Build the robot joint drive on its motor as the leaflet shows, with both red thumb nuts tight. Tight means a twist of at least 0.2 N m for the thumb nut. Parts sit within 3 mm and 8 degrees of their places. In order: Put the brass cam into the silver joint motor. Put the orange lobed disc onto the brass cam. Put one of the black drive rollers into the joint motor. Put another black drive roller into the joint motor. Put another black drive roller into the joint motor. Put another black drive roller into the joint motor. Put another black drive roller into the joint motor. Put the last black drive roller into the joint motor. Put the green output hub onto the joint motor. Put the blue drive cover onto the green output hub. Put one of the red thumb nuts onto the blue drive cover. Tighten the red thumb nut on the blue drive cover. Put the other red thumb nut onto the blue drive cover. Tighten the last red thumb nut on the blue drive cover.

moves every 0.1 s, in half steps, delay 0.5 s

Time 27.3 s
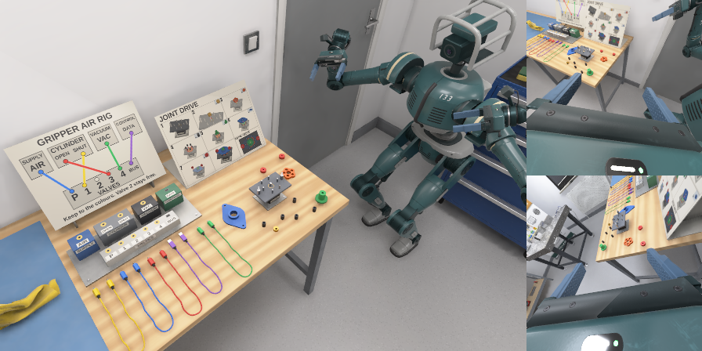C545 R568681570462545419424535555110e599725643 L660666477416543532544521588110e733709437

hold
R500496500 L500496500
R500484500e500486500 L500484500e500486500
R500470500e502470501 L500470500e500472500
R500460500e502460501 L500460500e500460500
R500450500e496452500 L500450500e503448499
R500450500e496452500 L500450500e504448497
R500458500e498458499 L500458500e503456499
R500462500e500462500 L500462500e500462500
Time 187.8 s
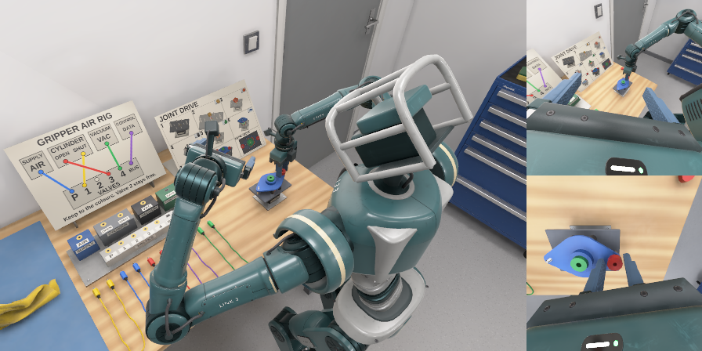C545 R523729480500600500550500587032e593652497 L484634403517543589594521472110e456677324

R500500500499390498500
R500502500498390501500
R500500500498390501500
R500500500500390500500
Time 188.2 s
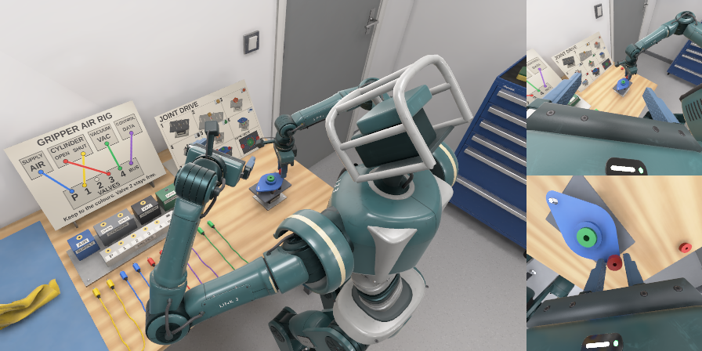C545 R524729480500600500479500598032e594654497 L484634403517543589594521472110e456677323

R500500500500390500500e500500500
R499500498499390498500
R499500498499390498500
R500500500500390500500
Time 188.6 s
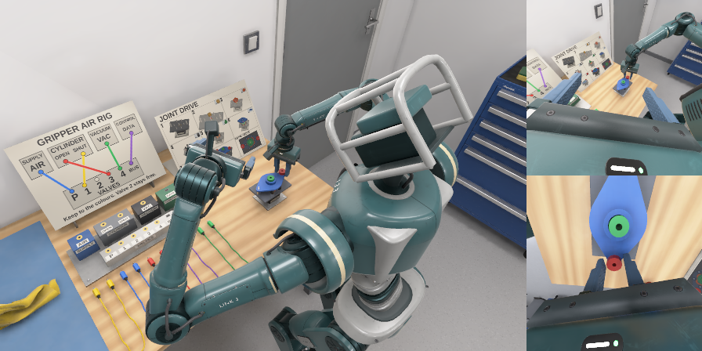C545 R524729480500600500413500550032e594655497 L484634403517543589594521472110e456677323

R501500502500390500500
R500500500500390500500e500502500
R500500500497392500500
R500500500499406498468
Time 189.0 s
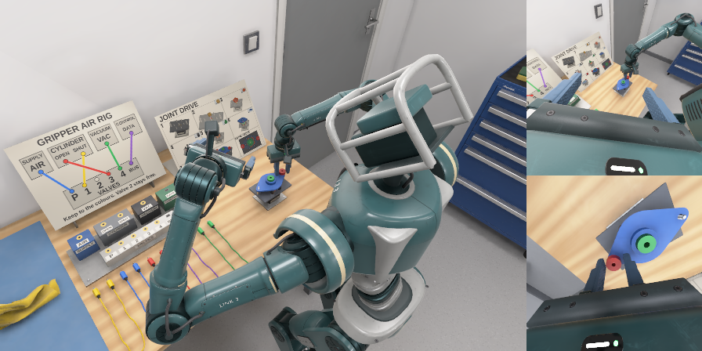C545 R523729480500600500409500459032e594655498 L484634403517543589594521472110e456677324

R500500500500482500500
R499500498501566502500e496492498
R500500497500604500500
R500500497500610500500
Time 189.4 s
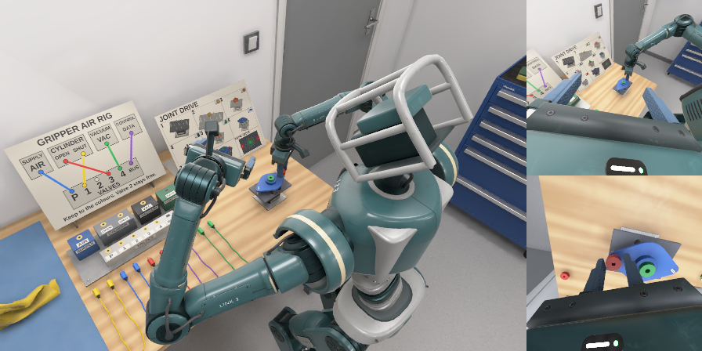C545 R524729480500600500459500409032e595657498 L484634403517543589594521472110e456677324

R500500497500610500500
R500500497500610500500
R500500497500610500500e499490498
R499500496500610500500
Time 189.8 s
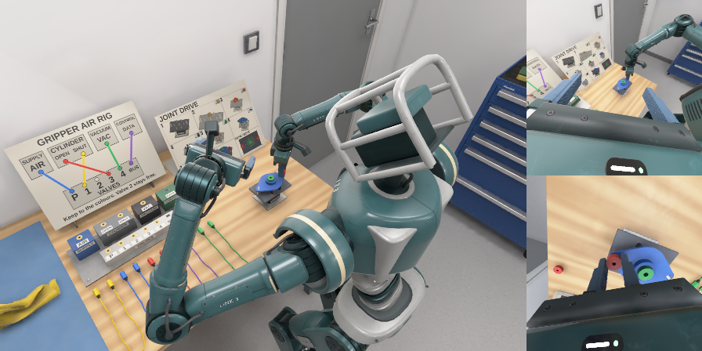C545 R524729481500600500463500407024e595657498 L484634403517543589594521472110e456677324

R499500496502610499500
R499498496502612499500
R499498496500610500500
R497498497500610500500
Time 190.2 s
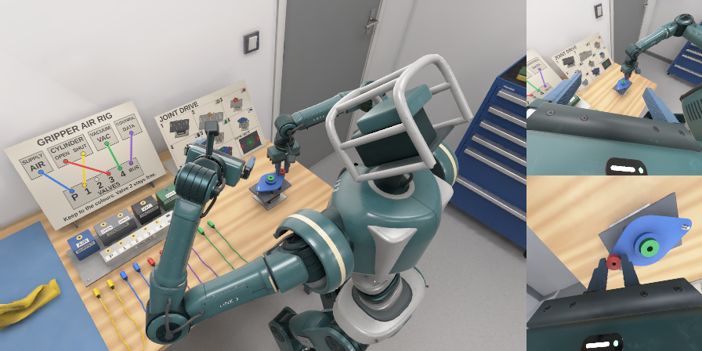C545 R524729481500600500406500465024e595656498 L484634403517543589594521472110e456677324

R497498497501610502500e495486497
R497498497501610502500
R497498497501610502500
R497498497501612502500
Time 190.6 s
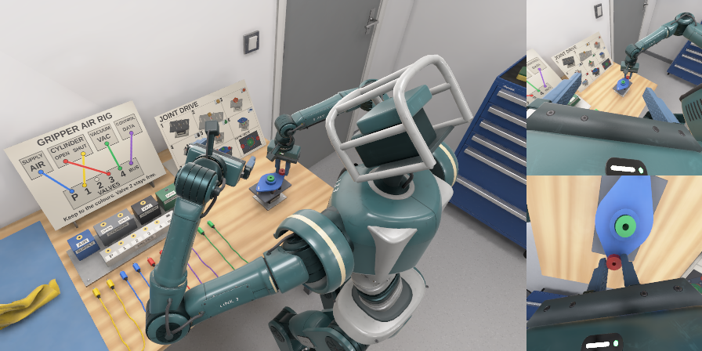C545 R524729481500600500407500536024e594655497 L484634403517543589594521472110e456677323

R497498497503612500500
R496498498503610500500
R497498500501610502500e495488497
R497498500501610502500
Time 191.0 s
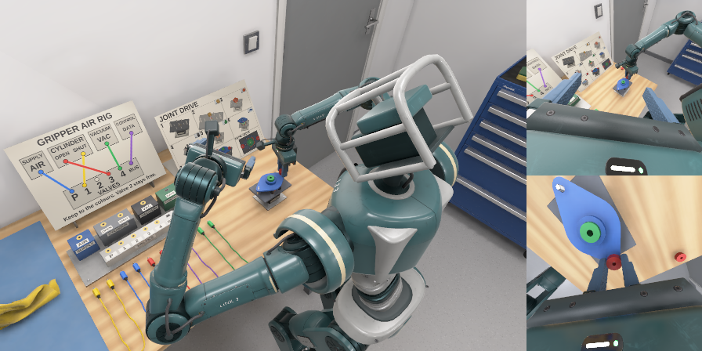C545 R524729480500600500474500597024e594653497 L484634403516543589594521472110e456677323

R497498500503610500500
R497498500503610500500
R497498500502610499500
R497498500500610500500e496484495
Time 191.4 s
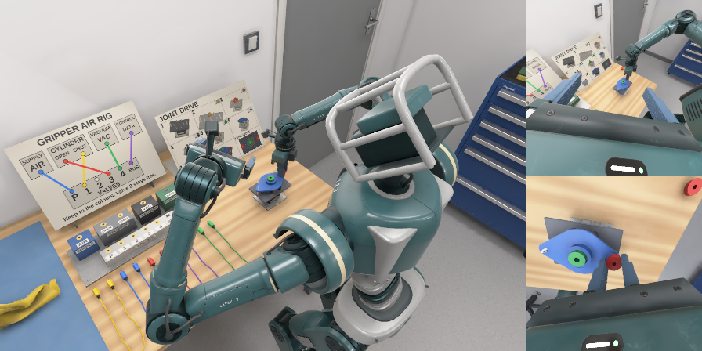C545 R524729480500600500554500584024e594653497 L484634403517543589594521472110e456677323

R498498501500610500500
R498498501502610499500
R500498500502610499500
R500498500502602499500
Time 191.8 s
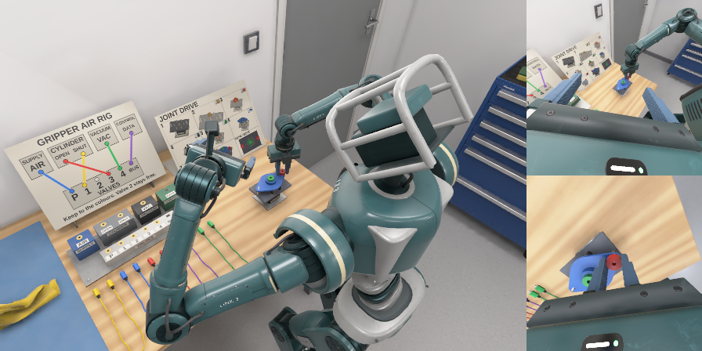C545 R524729480500600500597500526024e593651497 L484634403516543589594521472110e456677324

R500498500500564500500
hold
hold
R500498500500500500500
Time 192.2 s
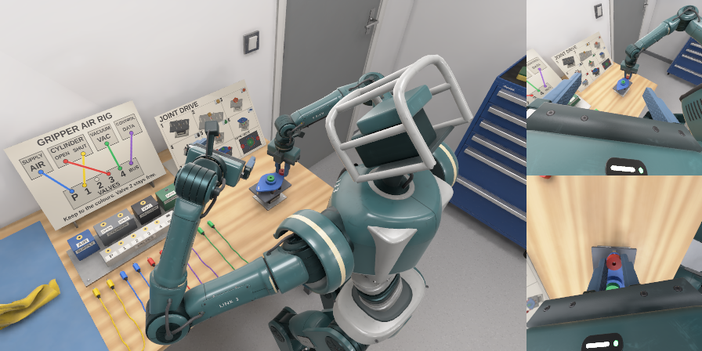C545 R524729480500600500584500446024e592648496 L484634403517543589594521472110e456677323

hold
R500498500500492500510
R500498500500454500508
R500498500500412500500
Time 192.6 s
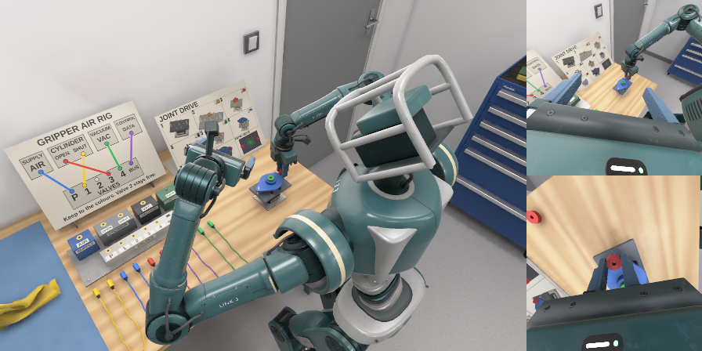C545 R524729480500600500548500412024e592647495 L484634403517543589594521472110e456677323

R502500499500394500500
R502500499500392500500e501506502
R500502500500390500500
R500502500499390498500
R500500500499390498500
